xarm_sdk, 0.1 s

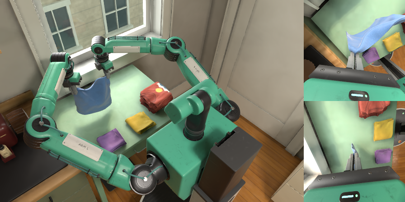R 669 16 1027, 0 -9 -100, -100 -1 0, 3. L 668 218 1031, -1 -6 -100, -71 -70 5, 4. Base. Camera -249 470 1912, 51 -44 -74, -64 -77 1
right.set_servo_cartesian([668.6, 16.1, 1027.0, 179.8, -5.1, -89.6])
right.set_gripper_position(26)
left.set_servo_cartesian([667.7, 217.7, 1030.6, 177.2, -2.1, -45.3])
left.set_gripper_position(31)
base.move(0.0, 0.0, 0.0)

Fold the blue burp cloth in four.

right.set_servo_cartesian([660.3, 15.3, 1026.1, 179.9, -5.1, -89.6])
right.set_gripper_position(41)
left.set_servo_cartesian([659.8, 218.7, 1031.5, 176.6, -0.3, -42.9])
left.set_gripper_position(46)
